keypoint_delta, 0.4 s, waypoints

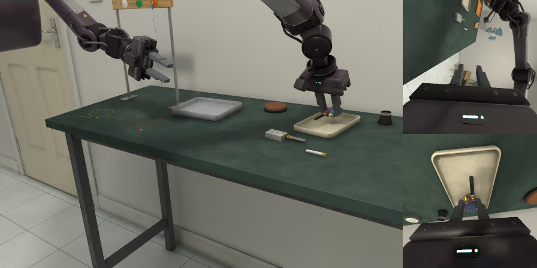R 322 326 981, 29 91 29, -70 0 71, 29. L -105 195 984, 70 31 -64, 29 -95 -14, 30. Camera 370, -2 35 93, 100 7 0

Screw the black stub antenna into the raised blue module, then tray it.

R500503500480500521519500481 L500500500
